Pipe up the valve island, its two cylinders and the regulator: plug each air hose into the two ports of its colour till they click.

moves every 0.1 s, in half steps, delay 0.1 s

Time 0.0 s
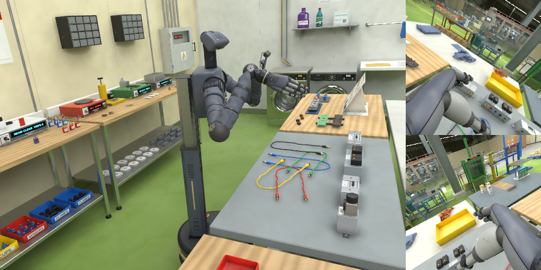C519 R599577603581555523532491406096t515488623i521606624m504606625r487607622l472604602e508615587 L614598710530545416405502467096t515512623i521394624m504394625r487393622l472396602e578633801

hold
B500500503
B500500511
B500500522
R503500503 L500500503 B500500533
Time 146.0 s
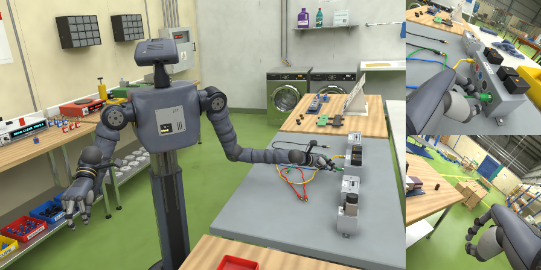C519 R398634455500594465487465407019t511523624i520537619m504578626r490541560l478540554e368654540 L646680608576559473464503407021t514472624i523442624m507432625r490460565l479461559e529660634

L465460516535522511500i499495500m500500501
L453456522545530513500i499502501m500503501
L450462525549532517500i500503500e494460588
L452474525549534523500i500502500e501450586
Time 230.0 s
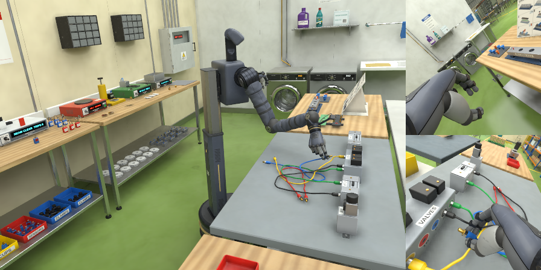C519 R645675632533593484456500410010t515532624i524557625m507558625r490543556l478542551e596659725 L620633917527594522435535432033t515477624i523429625m506430626r490460566l479461559e525642903

hold
hold
R512508492505500509500
R523518487511502517500
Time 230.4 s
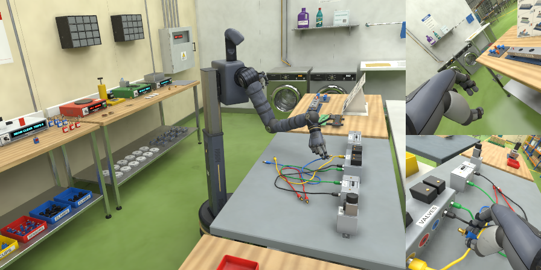C519 R645675632533593484457500410010t515532624i524557625m507558625r490543556l478542551e596659725 L620633917527594522435535432033t515477624i523429625m506430626r490460566l479461559e525642903

R529518484513502523500
R529514484513504526500
R527510485513504529500
R526508487515504527500
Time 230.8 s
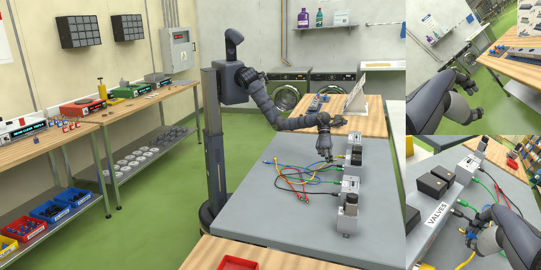C519 R650679629515599493454501411010t515532624i524557625m507558625r490543556l478542551e604653717 L620633917527594522435535432033t515477624i523429625m506430626r490460566l479461559e525642903

R526504487512502522500
R524502488508502517500
R514500492
hold
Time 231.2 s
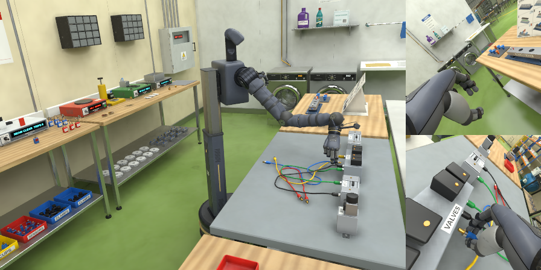C519 R655680627499600501453500412010t515532624i524557625m507558625r490543556l478542551e612644709 L620633917527594522435535432033t515477624i523429625m506430626r490460566l479461559e525642903

hold
hold
R507502499501500501500
R514502495
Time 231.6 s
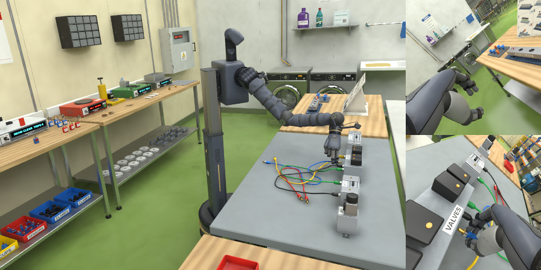C519 R655680627499600501453500412010t515532624i524557625m507558625r490543556l478542551e613643708 L620633917527594522436535432033t515477624i523429625m506430626r490460566l479461559e525642903

R519500491
R517500492
R517498495
R517498495
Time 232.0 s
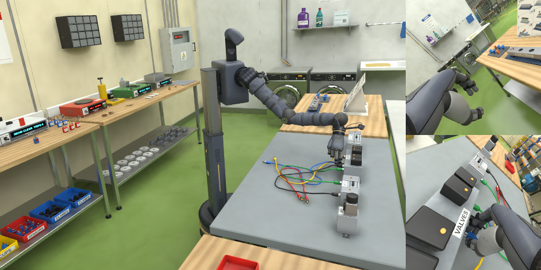C519 R659681625498600501452500412010t514532624i524557625m507558625r490543556l478542551e615640705 L620633917527594522435535432033t515477624i523429625m506430626r490460566l479461559e525642903

R520498495
R524500497
R521500499 L503500500
Rt507528489
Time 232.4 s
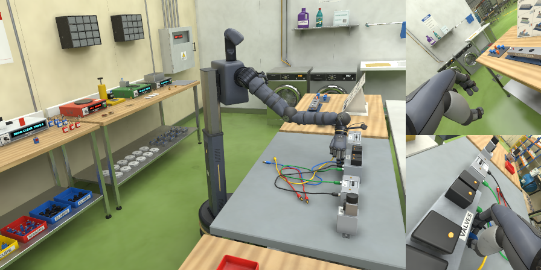C519 R661680624498600501452500412009t512533624i523557625m506558625r490543556l478542551e617637703 L620633917527594522435535432033t515477624i523429625m506430626r490460566l479461559e525642903

L501502501
L503502500
Rt506521492i498488495m499489495
R507500502t502507499i499496499m500496499
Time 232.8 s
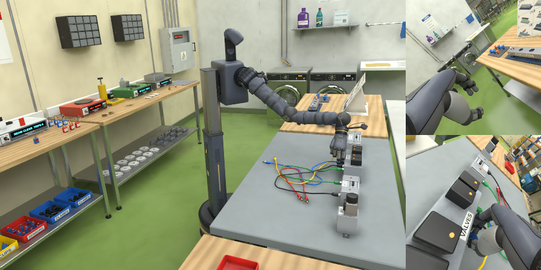C519 R661680624498600501452500412009t512533624i523557626m506558625r490543556l478542551e617636703 L619633918527594522435535432033t515477624i523429625m506430626r490460566l479461559e524642903

R503500503499498496500t500499500i500501500m500501500
R496502507491500481500t500498500i500502500m500502500
R487504512480500464500t500497499i500502499m500503499
R475506515471502448500t500495499i500503499m500503499 L501500501
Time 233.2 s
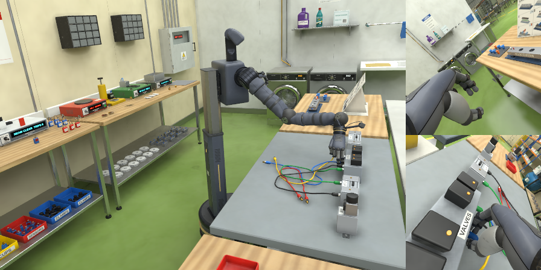C519 R661680625507600496452500412015t512531624i524561626m506561626r490543556l478542551e616640706 L620633917527594523436535432033t515477624i523429625m506430626r490460566l479461559e524642903

R473506515465502439500t501496500i500505499m500505499r500498504l501499504 L500500500
R474506513464502438500t502498501l500499503
R478508512464502438500t503500501i500502500m500502500r500498507l501498506
R480510511463502436500r500499504l500499503
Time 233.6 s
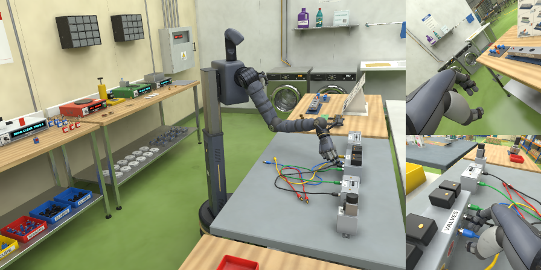C519 R658681627548583472451499413024t513527624i524566625m506566625r490541559l478541554e600657723 L620633918527594522436535432033t515477624i523429625m506430626r490460566l479461559e525642903

R480512511464502435500r500500504
R477512511464502435500r500500502l500500502
R477512511467502441500r500500502e485504560
R487510509480500464500r500500502l501500502e503498538
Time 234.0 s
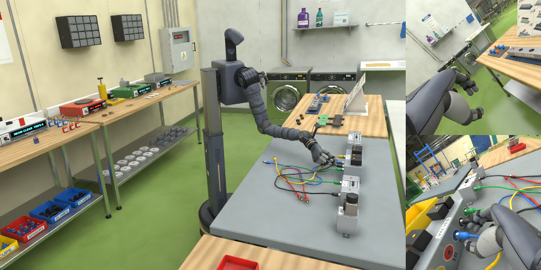C519 R654681628578542454449499414022t515528624i524566625m507565625r490541564l478539557e586664737 L620633917527594522436535432033t515477624i523429625m506430626r490460566l479461559e525642903

R500508506493498487500l501500502e507496516
R503504500r500499501l501500503e506498503
Re504500502
L499500501
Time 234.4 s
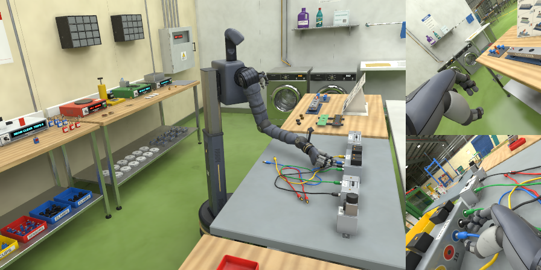C519 R653682629582531452450500414023t515528624i524566625m507566625r490540566l479539560e586663742 L620633917527594522435535432033t515477624i523429625m506430626r490460566l479461559e525642903

Rl500499501
Rt501507500i497493500m497493500
Rt501511500i497490500m498485497
Rt501510500i498491500
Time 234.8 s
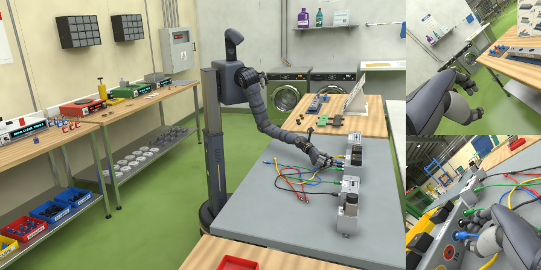C519 R653682629582531452450500414016t515531625i522562625m505562625r490540566l479539561e586663742 L620633918527594522435535432033t515477624i523429625m506430626r490460566l479461559e525642903

Rm500491497
hold
R501500501
hold
hold
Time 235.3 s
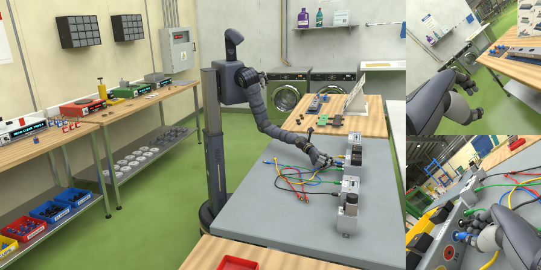C519 R654682629582531452450500414002t515538625i521555625m504554623r490540566l479538561e586663742 L620633918527594522435535432033t515477624i523429625m506430626r490460566l479461559e525642903

hold
hold
R509500495
R519498488499502499500
R529496484
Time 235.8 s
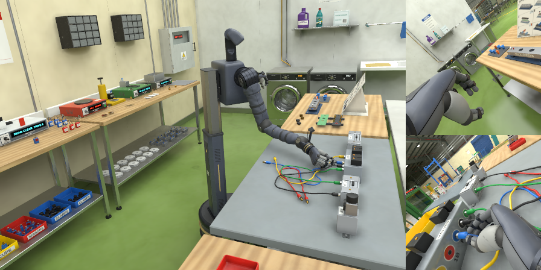C519 R654682629582531452449500414001t515538625i521555625m504552623r490540566l479538561e587663742 L619633918527594522436535432033t515477624i523429625m506430626r490460566l479461559e525642903

R539496483
R545496480t501505499
R549494479t502510498i500498500
R542496483t503515496i500494499m501499501
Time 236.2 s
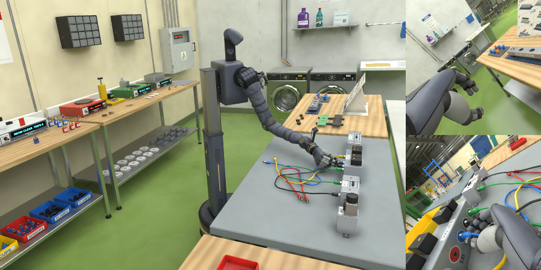C519 R659682626581531451448500414006t514534626i521559626m504551621r490540565l479538561e594661740 L619633918528593522436535432033t515477624i523429625m506430626r490460566l479461559e525642903

R527490491t504520494i499490497m501497501
R504488499t505521493i499489497m501496500e485506492
R486488505e462516497
R471490510e456516506
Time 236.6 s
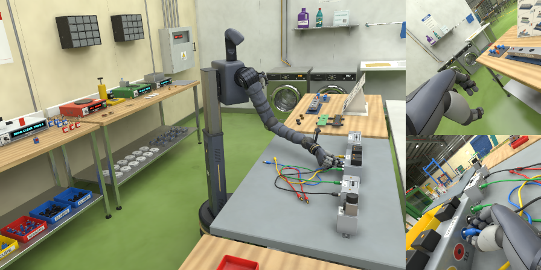C519 R661683626582531451449500414003t514539625i522563628m505551624r490540564l479538561e596660739 L620633918527594523436535432033t515477624i523429625m506430626r490460566l479461559e525642903

R458492514e456516511 L499500501
R464492511t501500499m499499496e469510510
Rm499500496e486506505
Rt500497499m499500497
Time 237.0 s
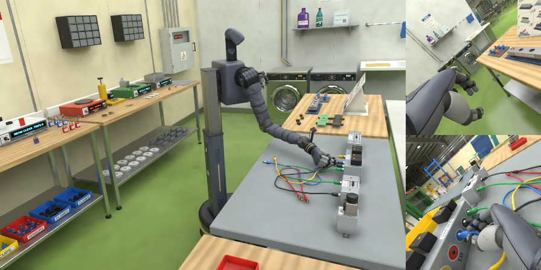C519 R656681628582530452449500414000t515540624i522558627m505550623r490540566l479538561e589662741 L620633918527594522436535432033t515477624i523429625m506430626r490460566l479461559e525642903

Rm500500499
Rt500500501i499493498m500500501
Rt500501501m500501501
R496500501501500501500t500494500i502506499m502513504l500500499
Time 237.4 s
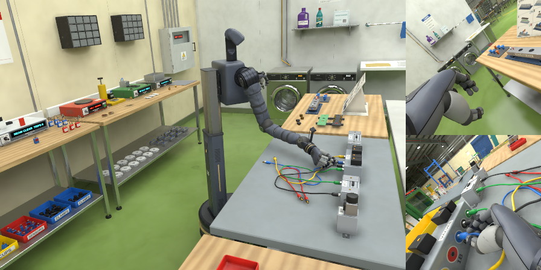C519 R656681628582530451449500414000t515538624i521555626m504549622r490540566l479538561e589663741 L620633917527594522435535432033t515477624i523429625m506430626r490460566l479461559e525642903

R499498499507500513500t500484500i504519499m503525504
R499494496513502529500t500483499i504520497m504528503l499501498
R503490497518500543500t500490500i502512499m502515501 L497500500
R500486500521498549500t500497500i500501500m501508500
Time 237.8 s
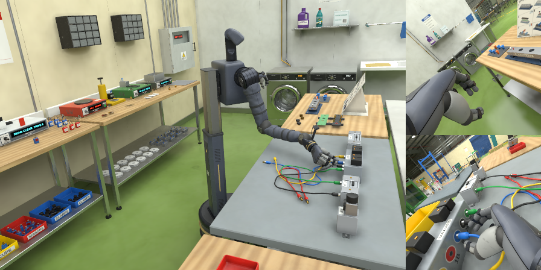C519 R656681628576545453449498414032t515524624i525572624m507570625r490540566l479539560e585664737 L620633917527594522435535432033t515477624i523429625m506430626r490460566l479461559e525642903

R490476504510494537500
R480470508495490527500t500501500i499497501 L500500500
R462464521486478532500m499499501
R449458534480468543500m499495500
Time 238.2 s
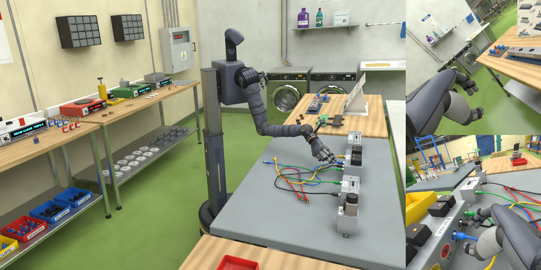C519 R652677629564565459455488411035t515523624i524571625m508576625r490540566l478539559e583664732 L620633917527594523435535432033t515477624i523429625m506430626r490460566l479461559e525642903

R445464541480464549500
R445474541484462550500e394502465
R448480538488460549500e394492451
R449486534491460549500m500499500e400482443
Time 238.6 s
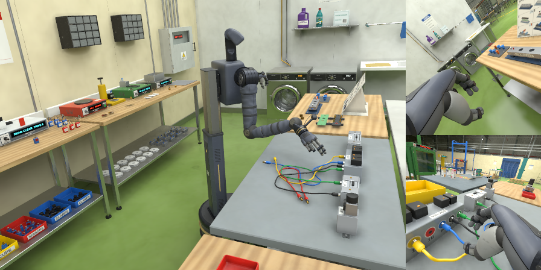C519 R640670638547581465490466407032t515523624i524570625m507571625r490540566l478539559e562666727 L620634918527594522435535432033t515477624i523429625m506430626r490460566l479461559e525642903

R452490525494458549500e403470429
R456492517494456546500e395448399
R456496508496452542500
R455500498499448540500e411432419
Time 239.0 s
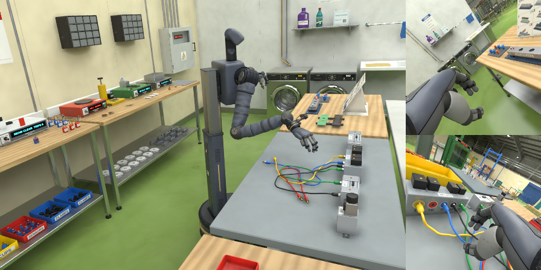C519 R629669644526592472532464412032t515523624i524570625m507570625r490540566l478539559e540660711 L620634918527594522435535432033t515477624i523429625m506430626r490460566l479461559e525642903

R449500493496444534500e409420435
R441504492495442527500e396402444
R426510506494440520500e388396473 L500500500
R414512523492440515500e392402508
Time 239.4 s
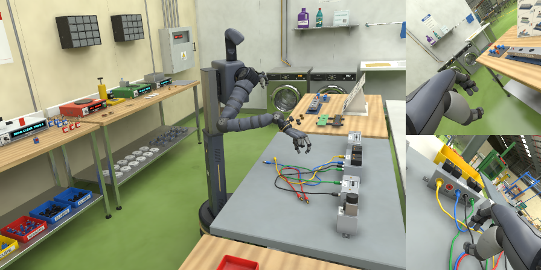C519 R616670643513596476572474436032t515523624i524570625m507570625r490540566l478539559e519642696 L620634917527594522435535432033t515477624i523429625m506430626r490460566l479461559e525642903

R412514544491444511500e403412531
R420514561493450510500e418420541
R432516577494454508500e437442553
R443520583495458510500e454474568
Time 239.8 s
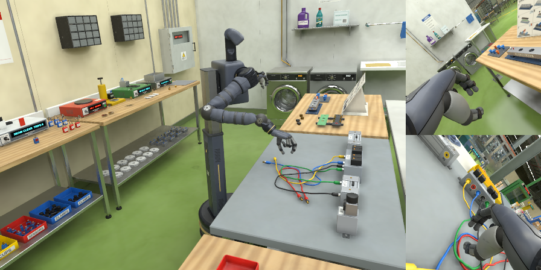C519 R599673654514596476594479472032t515523624i524570625m507570625r490540566l478539559e498623701 L620633917527594523436535432033t515477624i523429625m506430626r490460566l479461559e525642903

R454524589497460514500e469496570
R464528591498462515500e481504562
R478528576501470513500e489504541
R488526555501482510500
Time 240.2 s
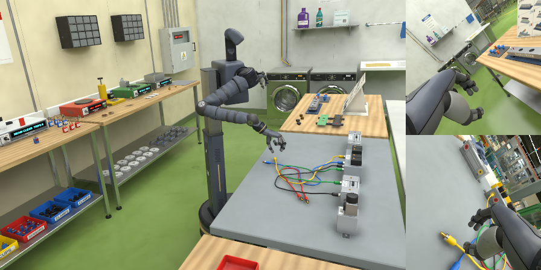C519 R589678673512597477599488500032t515523624i524570625m507570625r490540566l478539559e491620716 L620634917527594522436535432033t515477624i523429625m506430626r490460566l479461559e525642903

R496516528500490506500
hold
hold
hold
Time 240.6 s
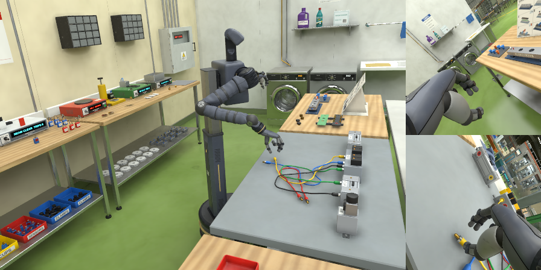C519 R588680678510597477599491506032t515523624i524570625m507570625r490540566l478539559e490620718 L620633917527594522435535432033t515477624i523429625m506430626r490460566l479461559e525642903

R499504482503502500500t500502500i500498500m500498500
R497508465504504502500t500506499i499497499m500497499e509502475
R496510455506504503500t500502500i500498500m500498500e513514479
R499510455506506503500t501508498i500496499m500496499r500500499e519528488
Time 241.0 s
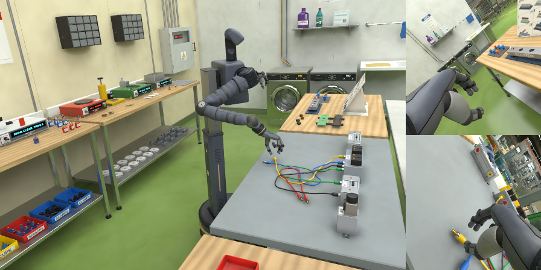C519 R588682673509597479600492504026t515527624i523568625m507568625r490540566l478539559e491620716 L620633918527594522435535432033t515477624i523429625m506430626r490460566l479461559e525642903

R500514465510510505500t500499501i500500501m500500501r500500501e524540497
R501520480514512506500t501508498i499497499m500496499r500500499e527544502
R503522506515514508500t499496501i500502501m500502501r500500501e521536508
R502522526514514509500
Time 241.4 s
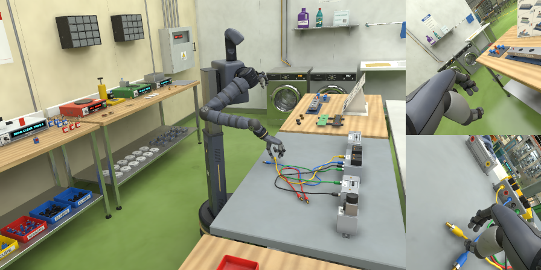C519 R588685667504599487600495496019t516531623i523566625m507565624r490540565l478539559e496627714 L620633917527594522435535432033t515477624i523429625m506430626r490460566l479461559e525642903

R500520530510510507500
R501518524506506503500e498500504
R500516514
R500512503
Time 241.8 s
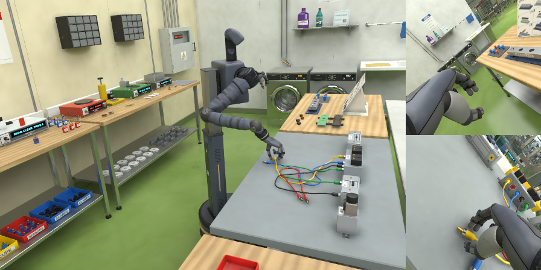C519 R588690673500600494599500489027t515526624i524568626m507568625r490540566l478539559e497630716 L620634917527594522436535432033t515477624i523429625m506430626r490460566l479461559e525642903

R500508500
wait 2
Rt500505500i500495500m500495500
hold
Rt500505500i500494500m500494500
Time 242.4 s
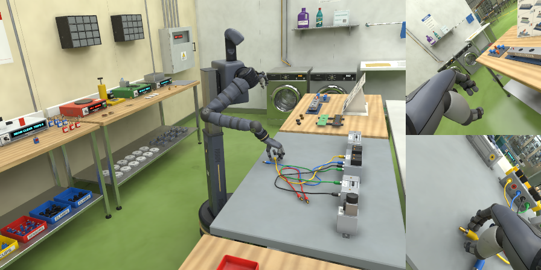C519 R588691673500600494599499489025t515527624i523567626m507567626r490540566l478539559e497630716 L620633917527594522436535432033t515477624i523429625m506430626r490460566l479461559e525642903

Rt500504500i500494500m500494500
Rt500503500i500494500m500494500
Rt500504500i500493499m500494499
Rt500499500m500500499
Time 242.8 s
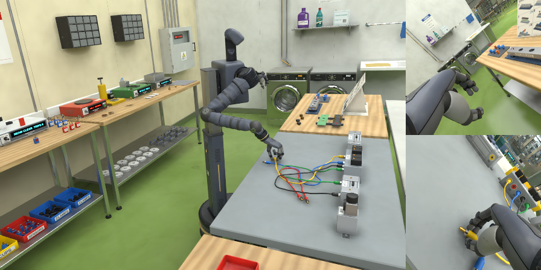C519 R588690673500600494599499489014t515532624i524561626m507560626r490540566l478539559e497630716 L620634918527594522436535432033t515477624i523429625m506430626r490460566l479461559e525642903

Rt501511497i499495498m499495498r500501499
Rt502522492i498491496m499490495r500500497l501500498
Rt504530488i497487495m499486494
Rr500500497l501501497
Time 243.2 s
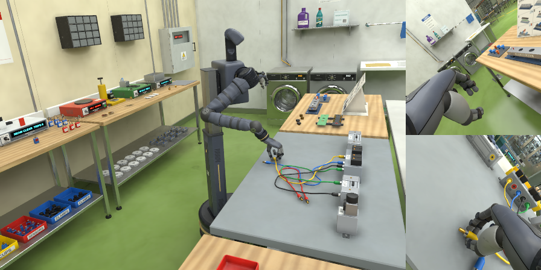C519 R588691673500600494599499489011t515532624i524558625m506558625r490540565l478539559e497630716 L620634917527594522436535432033t515477624i523429625m506430626r490460566l479461559e525642903

Rr500500497
R500492494r500500497l500500498
R502472485r500500497l500500498
R512448472e504488466
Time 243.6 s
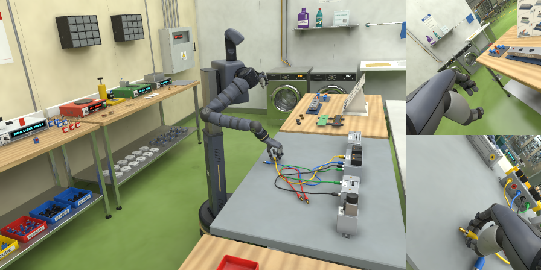C519 R588690673500600494599500489010t515533624i523558626m507558625r490540561l479540556e497630716 L620634918527594522435535432033t515477624i523429625m506430626r490460566l479461559e525642903

R525428460500502500500i498486494m499487493r500501497l500501498e520508462
R539424450500508497500e534520457
R553432445499520496500 L500500500
R566446444499528493500t503528488i498487495r500501498l500501498
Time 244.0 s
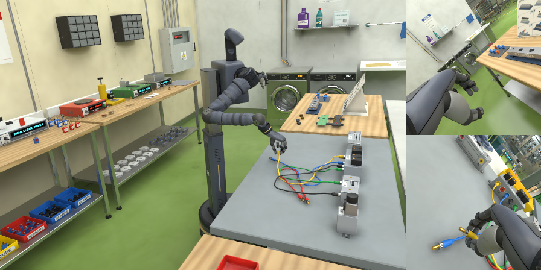C519 R593676665501600494599499487010t515533624i524558625m507558625r490541558l479541553e500631708 L620633917527594522436535432033t515477624i523429625m506430626r490460566l479461559e525642903

R575454446497532491500
R582462450496534490500
R589468461495534488500r499501499
R596474476496536487500
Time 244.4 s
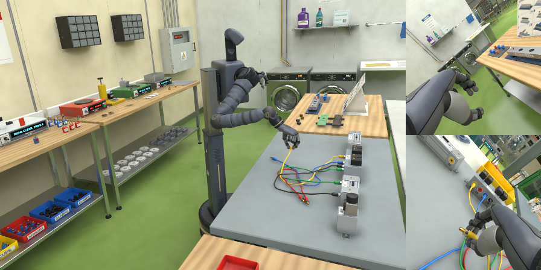C519 R609666653505600492593493465010t515533624i524558625m507558625r490541556l478542551e513637697 L620633917527594522436535432033t515477624i523429625m506430626r490460566l479461559e525642903

R599478489496536487500
R599482503496538484500
R598486518496540484500
R595488534498542483500
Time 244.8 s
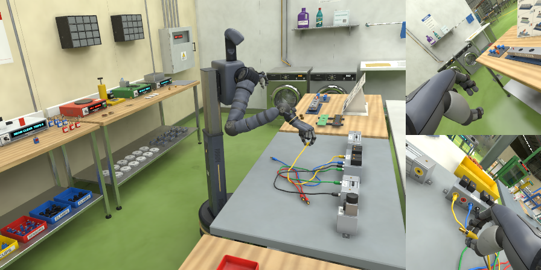C519 R630661650512598488579483441010t515533624i524558625m507558625r490542556l478542551e534648692 L620633917527594522435535432033t515477624i523429625m506430626r490460566l479461559e525642903

R589490551501544483500
R573492566502546482500
R555496577505548482500
R538502579509548481500
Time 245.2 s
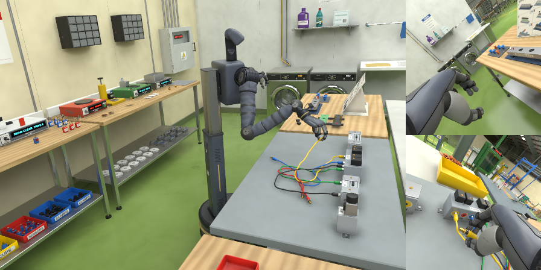C519 R649659660520597483553475419010t515533624i524558625m507558625r490542556l478542551e557658701 L620633917527594523435535432033t515477624i523429625m506430626r490460566l479461559e525642903

R523504577511550482500e561526583
R515510568513550485500e551516570
R512514557516548485500e550510565
R518520543516548485500e553504566
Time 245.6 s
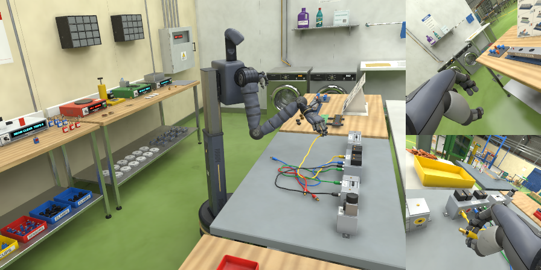C519 R656660676526595482516477404010t514534624i524558625m507559625r490542556l478542551e571664718 L620633917527594523436535432033t515477624i523429625m506430626r490460566l479461559e525642903

R530526535517548486500e563496564
R543532526517548486500t506527489m498484493r500501500e569490559
R552542517518548484500e570484552
R546546509515542486500e555484539
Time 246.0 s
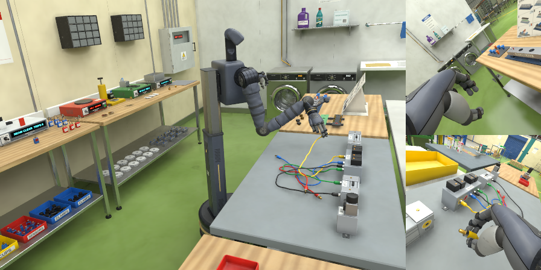C519 R662665684531594484479490403010t513534624i524557625m507560626r490542556l478542551e584664731 L620633917527594523436535432033t515477624i523429625m506430626r490460566l479461559e525642903

R532546503510528490500
R517534498506516495500t508527488m500484492
hold
R501502501
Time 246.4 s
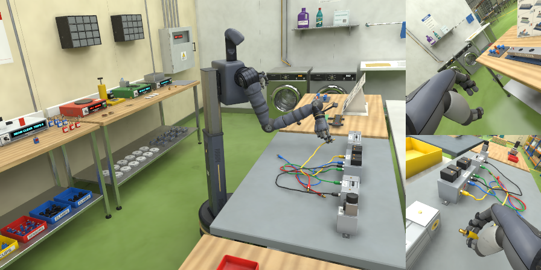C519 R670675685534593484457500410010t513534624i524558625m506560626r490543556l478542551e592661737 L620633917527594523435535432033t515477624i523429625m506430626r490460566l479461559e525642903

hold
hold
R513510493505504509500
R526518487512508519500
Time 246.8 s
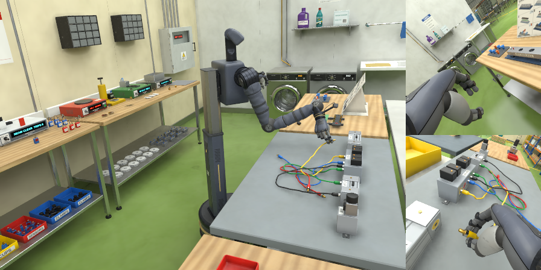C519 R670675685534592484457500410010t514534624i524558625m507560626r490543556l478542551e592661737 L620633917527594522435535432033t515477624i523429625m506430626r490460566l479461559e525642903

R532518484516510526500
R530514485516510529500 L503500500
R529510487515510527500
R527508488515510527500
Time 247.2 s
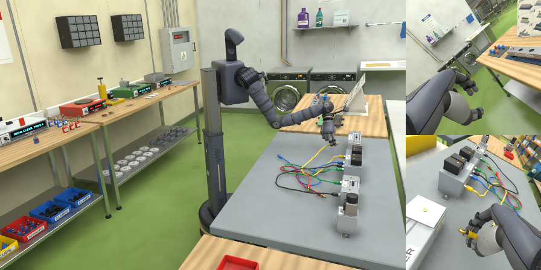C519 R675679683517598492451501413010t514534624i524558625m507560626r490543556l478542551e606654734 L620633917527594522435535432033t515477624i523429625m506430626r490460566l479461559e525642903

R526504487513510523500t508527489
R526502487509508519500
R516502493
hold
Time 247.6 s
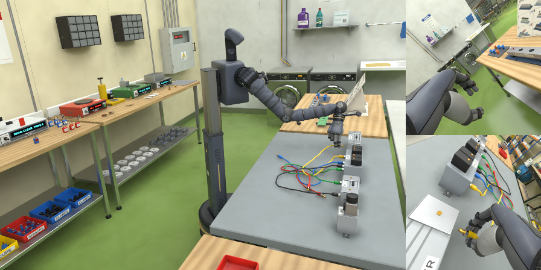C519 R680681680499600500445500416010t514534624i524558625m507560626r490543556l478542551e620643729 L620633917527594522435535432033t515477624i523429625m506430626r490460566l479461559e525642903

hold
hold
hold
hold
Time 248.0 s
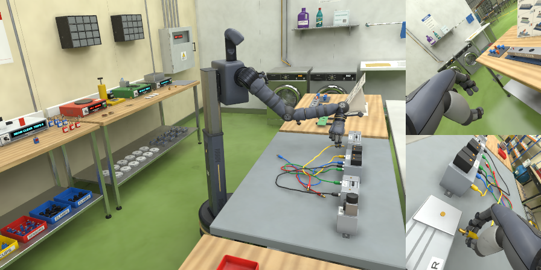C519 R681681680498600501445499417010t514534624i524558625m507559626r490543556l478542551e621642729 L620633917527594522436535432033t515477624i523429625m506430626r490460566l479461559e525642903

R510500496501498501500t509527488m498483491
R516500493
R517500492503498500500
R517500492
